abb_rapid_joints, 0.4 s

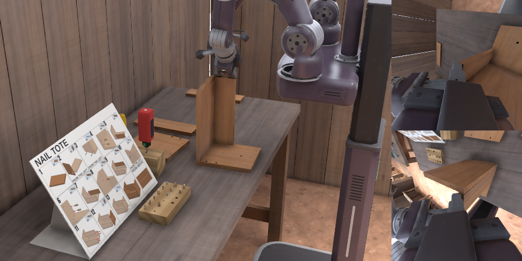R joints -11 6 63 78 56 52 -47, 369 19 1051, -15 63 -76, 20 -73 -65, 0. L joints -5 25 17 132 91 41 95, 319 18 1051, 2 -67 -75, 2 75 -67, 0. Torso joints 822. Base. Camera -203 1730 1663, 33 -85 -42, -93 -36 0
T_ROB_R: MoveAbsJ [-10.8,5.9,63.3,77.7,55.7,51.9,-47.0], vmax, fine, tool0;
T_ROB_R: g_MoveTo 0.0;
T_ROB_L: MoveAbsJ [-5.0,25.1,17.4,132.5,91.1,41.5,95.4], vmax, fine, tool0;
T_ROB_L: g_MoveTo 0.0;
Set_torso [822.4];
Set_base [0.0,0.0,0.0];

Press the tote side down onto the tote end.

T_ROB_R: MoveAbsJ [-11.7,5.4,64.7,78.7,56.2,49.7,-47.7], vmax, fine, tool0;
T_ROB_R: g_MoveTo 0.2;
T_ROB_L: MoveAbsJ [-6.2,25.1,18.9,132.8,93.7,40.1,93.1], vmax, fine, tool0;
Set_torso [819.9];
Set_base [0.1,0.0,0.0];
